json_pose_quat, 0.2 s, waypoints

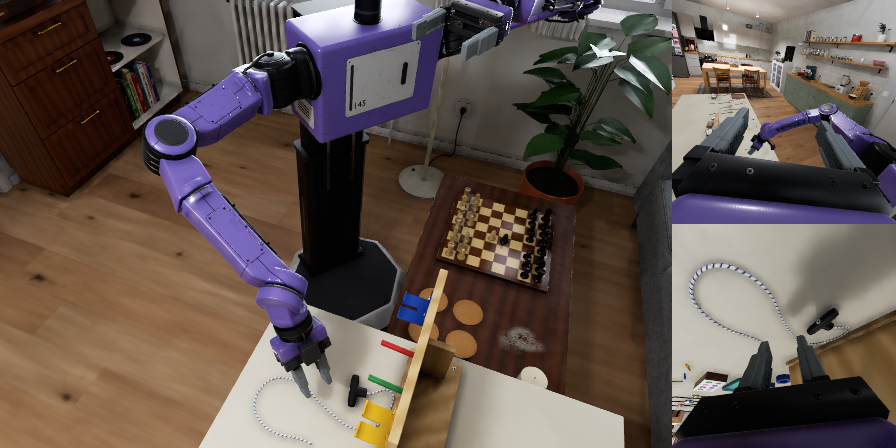R 585 -425 876, 46 4 -89, -9 100 0, 36. L 369 -60 1376, 19 -98 -7, -98 -19 -4, 94. Camera 920 -577 1716, -59 34 -73, 49 87 1
{"right": {"position": [0.585, -0.425, 0.876], "rotation": [0.239, -0.045, 0.970, 0.011], "gripper": 0.036}, "left": {"position": [0.369, -0.060, 1.376], "rotation": [0.423, 0.557, -0.474, 0.535], "gripper": 0.094}}

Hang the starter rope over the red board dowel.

{"right": {"rotation": [0.240, -0.046, 0.970, 0.011], "gripper": 0.022}}
